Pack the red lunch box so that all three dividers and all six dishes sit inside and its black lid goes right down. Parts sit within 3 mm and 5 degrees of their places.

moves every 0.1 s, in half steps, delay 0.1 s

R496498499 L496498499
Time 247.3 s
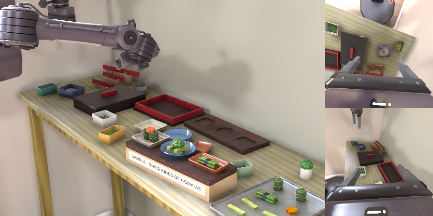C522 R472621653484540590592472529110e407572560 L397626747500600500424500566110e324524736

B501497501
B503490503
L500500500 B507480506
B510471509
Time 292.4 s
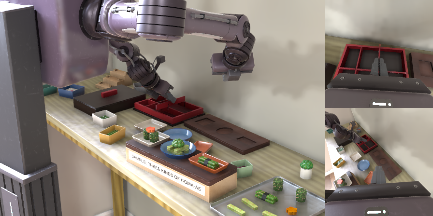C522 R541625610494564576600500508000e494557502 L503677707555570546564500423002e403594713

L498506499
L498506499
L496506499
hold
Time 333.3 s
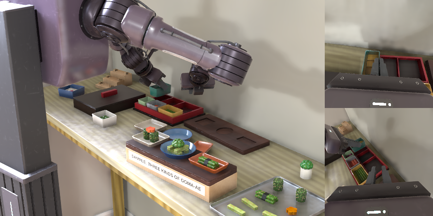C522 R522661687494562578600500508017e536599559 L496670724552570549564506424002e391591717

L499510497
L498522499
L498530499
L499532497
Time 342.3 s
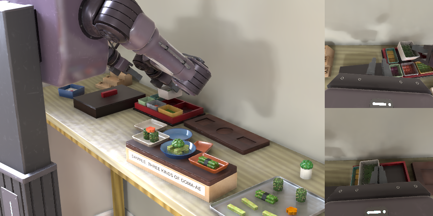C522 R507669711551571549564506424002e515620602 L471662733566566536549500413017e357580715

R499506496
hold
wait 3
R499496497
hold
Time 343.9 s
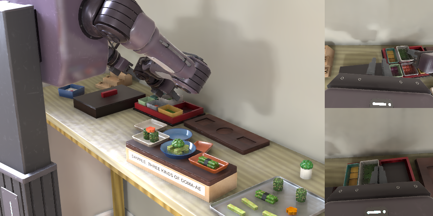C522 R507678711552571549564506423002e514619604 L471662733566566536549500413017e357580715

R499508497
R499502496499500502500
hold
hold
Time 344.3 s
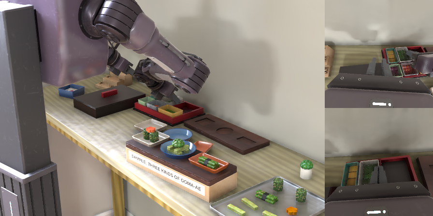C522 R507679711551571548564506423002e514620604 L471662733566566536549500413017e357580715

hold
R501500496500500500515
hold
hold
hold
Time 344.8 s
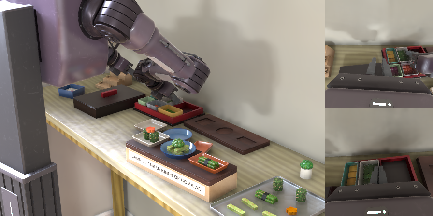C522 R507679711551571549564506423002e514619604 L471662733566566536549500413017e357580715

hold
R501498498
R499496497 L499498497
R497490495 L489498501
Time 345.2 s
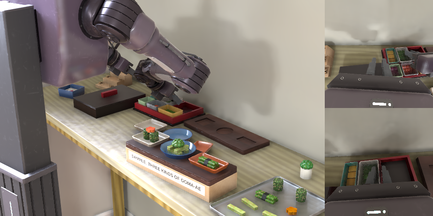C522 R507680711551571548564506423017e514620604 L471662733566566536549500413017e356580715

R494484492 L476500503500496500500
R491472482500498500500 L453502509501490503500
R491462474501494498500 L431502514501486503500
R500462460501486498500 L415504518501484503500
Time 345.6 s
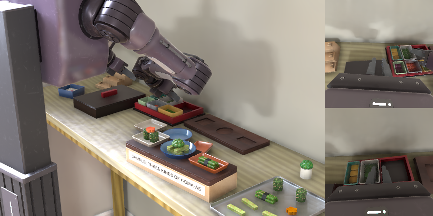C522 R505674708551571550565506425017e516620601 L461662736562567541554501416017e349579711

R510468449501480498500 L406504519501480504503
R523476440501472496500e550478426 L402506520501480504500
R531484434502466494500e558462413 L401506522501480503500
R534486431504464495500 L401506522501480504500
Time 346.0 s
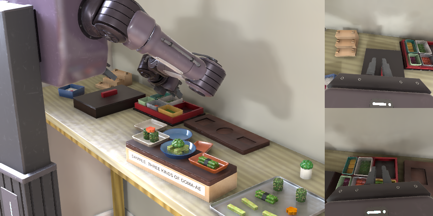C522 R509669696541569560580504440017e527614584 L439664741554568550566503425019e335576703

R532486430503464497500 L401504522501480504500
R530486430503464497500 L401504522499480504500
R531486428503464497500 L401506524499480504500
R531486428503464497500 L407510523501480503500
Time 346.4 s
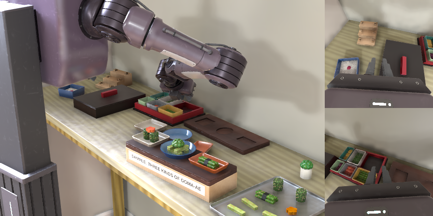C522 R516666680525566571593503464017e536601563 L417665746543570557577505436020e325572692

R533488428503462497500 L418514523501482503500e477494472
R532486430503462497500 L440518523499486504500e490502486
R530486430505464497500 L464522520499490502500
R526486435505468497500 L485520514
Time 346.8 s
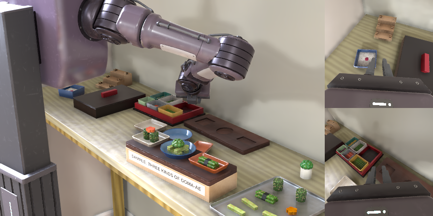C522 R523662665506564577600501492017e535589542 L404669752536570561583506445020e322572688

R522490444503472499500 L498518508
R514492460503480499500 L501508504
R510496476502488501500
R504498489
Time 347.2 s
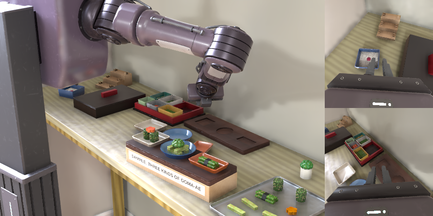C522 R527661656495562578600500507017e533583535 L403672753536570561583506445020e323572690

R499498496500498500500
hold
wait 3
R500500500
hold
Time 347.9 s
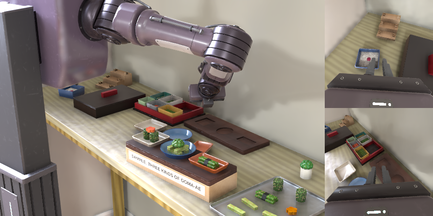C522 R527661655494562578600500508017e532583534 L403672753536570562583506445020e323572690

hold
hold
R499500497 L502506501
L505514506
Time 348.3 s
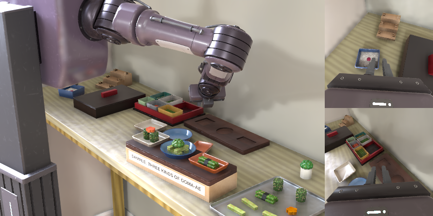C522 R527661656494562578600500508017e532583534 L404672753536570562583506445020e323573691

L507522513499498502500
L512530516
L511530518500500500500e532510533
L510526516e528508530
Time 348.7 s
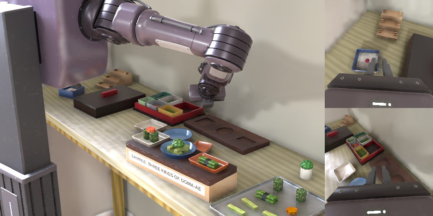C522 R527661656494562578600500508017e532583534 L406678756535571562584506446020e327575695

L505518510
L503508505
L499502502
hold
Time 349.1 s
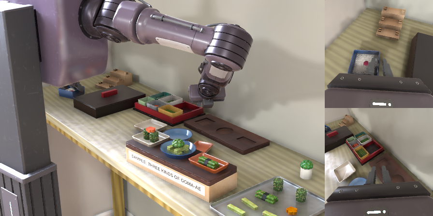C522 R527661656494563578600500508017e532582534 L407681759535571561584506446020e331576699

hold
L501498498500500500480
hold
hold
hold
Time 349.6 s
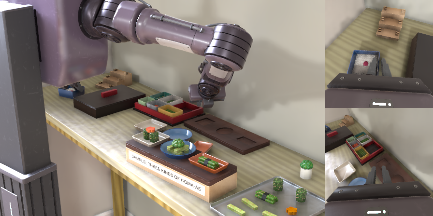C522 R527661656494562578600500508017e532582534 L407681759535571561584506446003e332576699

hold
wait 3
L499492497
L501482496
L511464493
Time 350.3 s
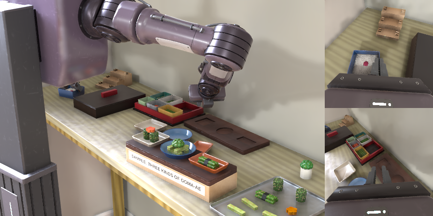C522 R527661656494563578600500508017e532582534 L407681759535571561584506445002e331576699

L521448488502502501500
L537434476500504500500
L552426468500504500500
L567434460502506501500
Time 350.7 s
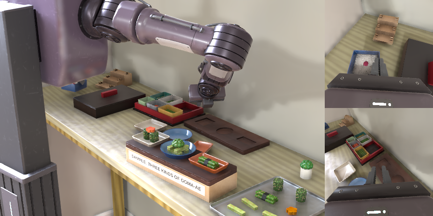C522 R527661656494562578600500508017e532582534 L413669755536571560583506444002e327573695

L576450457502506501500
L586468451500506500500
L592482447500506500500e559510554
L594492446500508500500
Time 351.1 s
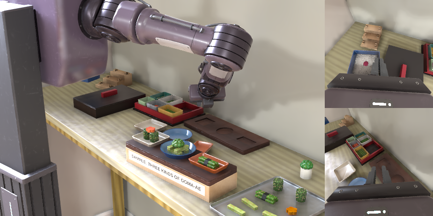C522 R527661656494562578600500508017e532582534 L431660745538571559580506441002e335575703

L594494446503508499500
L594500441500508500500
L594498441500508500500
L595496444500508500500e609516540
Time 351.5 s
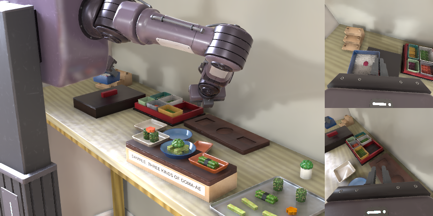C522 R527661656494562578600500508017e532582534 L452659733542571557577506436002e355578714

L595498444502506501500e618520532
L596496446502506501500e617526522
L595498444500508500500e612528510
L593498443500508500500
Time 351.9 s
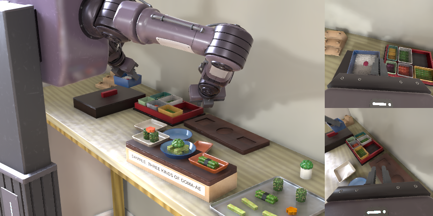C522 R527661656494563578600500508017e532582534 L474660721545571555573507432002e380583719

L593496443501508498500
L593496443501508498500
L593498443500506500500
L591502442500506500500
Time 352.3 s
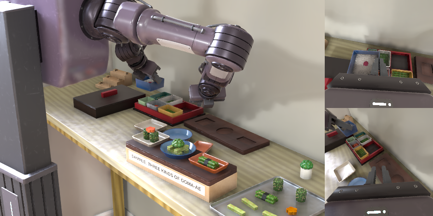C522 R527661656494562578600500508017e532582534 L495660709548571552569506428002e402590715

L590508446500508500500
L582518450500508500500
L570524457502506501500
L550530467503504499500
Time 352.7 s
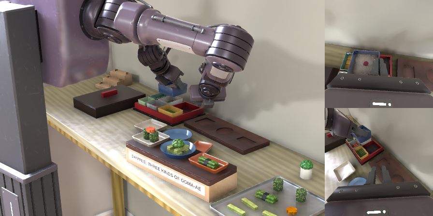C522 R528661655494562578600500508017e532582534 L515663697550571549565506425002e420594706

L531530480501504498500
L513524493
L500514500
L494508500
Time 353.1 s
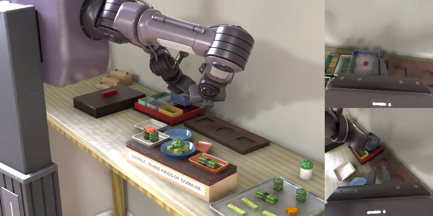C522 R527661655494562578600500508017e532582534 L522669694551571549564506423002e424595703

hold
hold
hold
hold
hold
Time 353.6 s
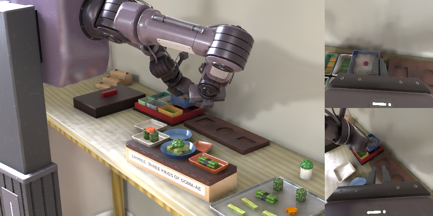C522 R527661655494562578600500508017e532582534 L522670694551571548564506423002e424595703

L495496503
hold
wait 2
L496502499500498500500
L496510499
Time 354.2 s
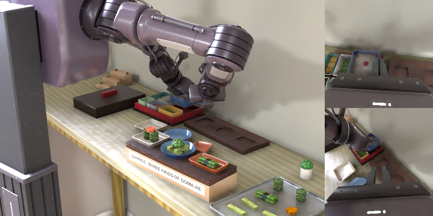C522 R527661655494562578600500508017e532582534 L522670694551571548564506423002e424595703

L496522499
L496530499
L496532499
L496526499
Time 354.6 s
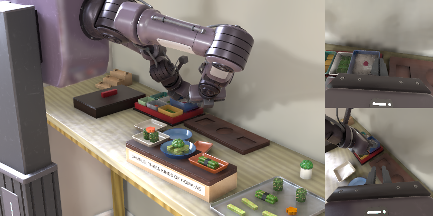C522 R527661655494562578600500508017e532582534 L521675694551571549565506424002e424596702

L496516499
L496508499
hold
hold
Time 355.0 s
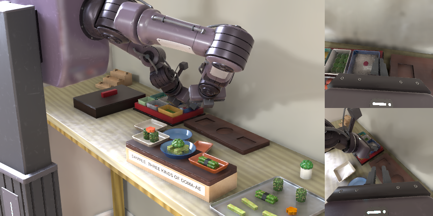C522 R527661655494562578600500508017e532582534 L521680694551571549564506424002e425597701

L496498501500500500515
hold
hold
L498498499
hold
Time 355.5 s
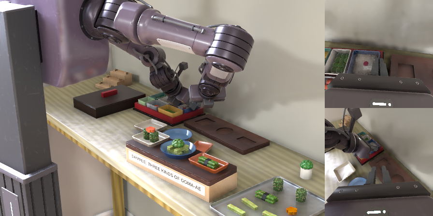C522 R527661655494562578600500508017e532582534 L521680694551571548564506424006e425597701

hold
L496498499
L494492498
L489484495
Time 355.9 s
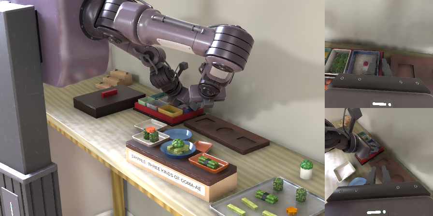C522 R527661655494562578600500508017e532582534 L521679694551571549564506424017e425597701

L481472492
L471464493e485488514
L454464500498500499500
L438468512497500501504
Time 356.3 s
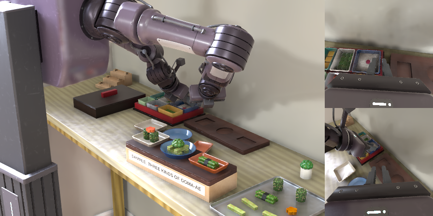C522 R527661655493562578600500508017e532582534 L518674692551571548564506424017e422596704

L421476524497500501500
L410482533496500501506
L405486537
L404486539497500503508
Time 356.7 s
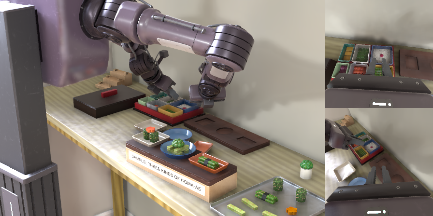C522 R527661655493562578600500508017e532582534 L502669697551573547564504423017e408592712

L404486539495500503500
L404486539
L404486539497500501500
L404486539495500503504
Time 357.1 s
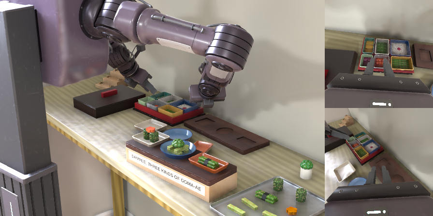C522 R527661655493562578600500508017e532582534 L481666706550574545564503423025e386585719

L404488539495500503500
L404488539
L403488537497502503500
L405486537495502503504
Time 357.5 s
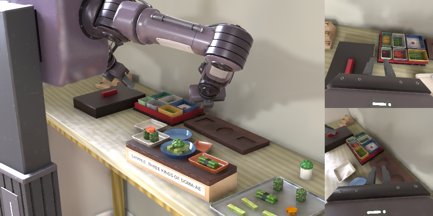C522 R527661656494562578600500508017e532582534 L457663715549577542564502423029e353577713

L410492539496500501500
L419498538497500501500
L442508530497500501500
L468516523
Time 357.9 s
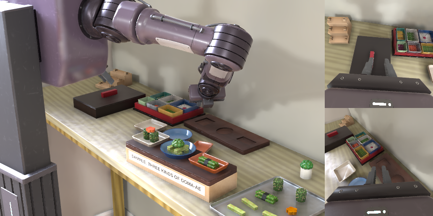C522 R527661656494562578600500508017e532582534 L439661724548578539563500422033e334574702

L486520517
L497516510
L501508503
hold
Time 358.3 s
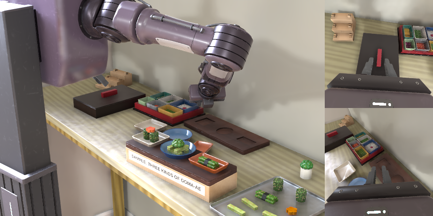C522 R527661656494562578600500508017e532582534 L436665727548579539563500422033e334575702

hold
hold
hold
hold
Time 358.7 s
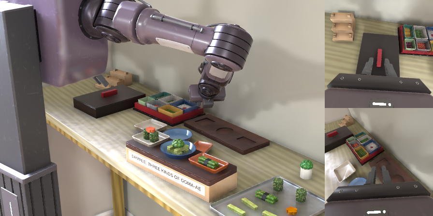C522 R527661656494562578600500508017e532582534 L436665727548579539563500422033e334575702

L501500498
hold
L501500498
L501498498
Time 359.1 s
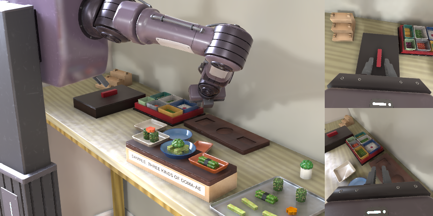C522 R527661656494562578600500508017e532582534 L437666727548579539563500422033e334575702

hold
hold
L500506500
L506514502499500502500
L511526505
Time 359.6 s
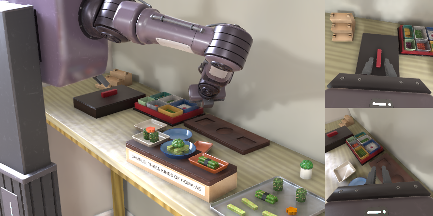C522 R527661656494562578600500508017e532582534 L437666727548579539563500422033e335575702

L514534510
L514534510e532506525
L514528510e533504523
L510518507
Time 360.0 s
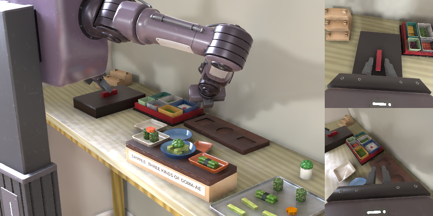C522 R527661656494562578600500508017e532582534 L441674730547579539563500422033e343577708

L503510503
L500504500
hold
hold
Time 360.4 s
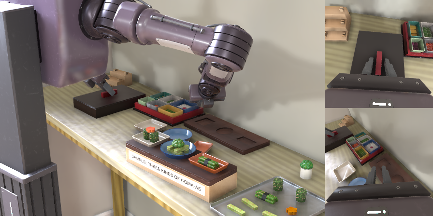C522 R527661656494562578600500508017e532582534 L442676731547579539563500422033e344577709

L499498497500500500467
hold
hold
hold
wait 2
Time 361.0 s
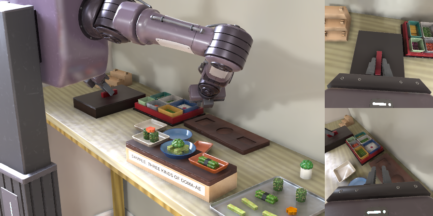C522 R527661656494562578600500508017e532582534 L442676730547579539563500422015e344577709

hold
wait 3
L498492499
L498482499
L500462500
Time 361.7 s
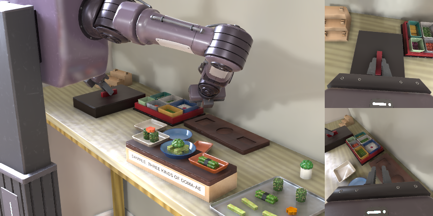C522 R527661656494562578600500508017e532582534 L442675731547579539563500422015e344577709

L501444498
L508432496501504498500
L515434492501512498500
L525452487500520500500
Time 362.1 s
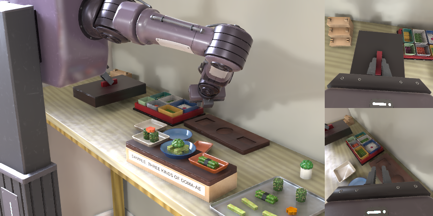C522 R527661656494562578600500508017e532582534 L443663730549579537561500421015e340575706

L536472484500526500500
L545486483500532500500
L546496481500534500500
L546498479501534498500
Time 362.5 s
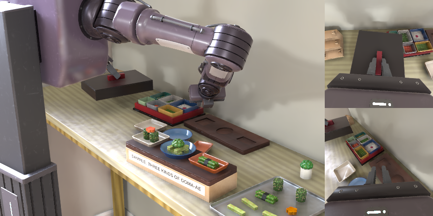C522 R527661656494563578600500508017e532582534 L453658726556579524540500408015e343574709

L546498479501536498500e542494521
L546496479500536500500
L546496479502536501500
L544498478502534501500
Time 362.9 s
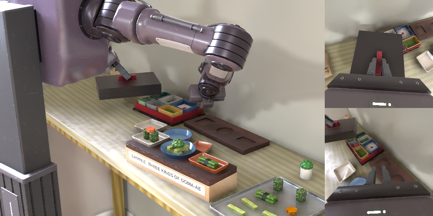C522 R527661656494562578600500508017e532582534 L463658722560579508513500401015e352572713

L544496478500534500500
L544496478500536500500
L544496478501536498500
L544496480501534498500
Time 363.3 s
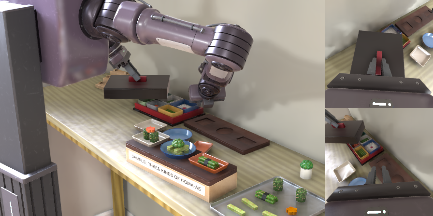C522 R527661656494562578600500508017e532582534 L474658717560579491485500401015e363572717

L542498480500534500500
L542498480500536500500
L542496480500536500500
L542496480500534500500e573488508
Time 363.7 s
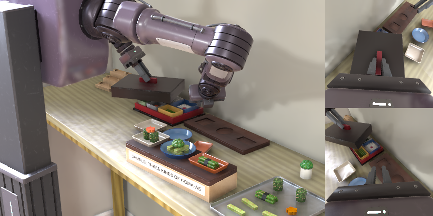C522 R527661656494562578600500508017e532582534 L484658713556579475459500409015e376572720

L542498480500534500500
L541498481503534499500
L538500480502534501500
L535500482500532500500
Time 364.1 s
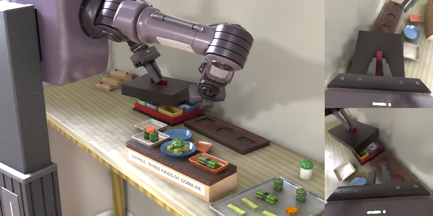C522 R527661656493562578600500508017e532582534 L493659709547580461436500423015e392569719

L532506485501528498500
L522514490500520500500
L513518491500512500500
L504516495501506498500
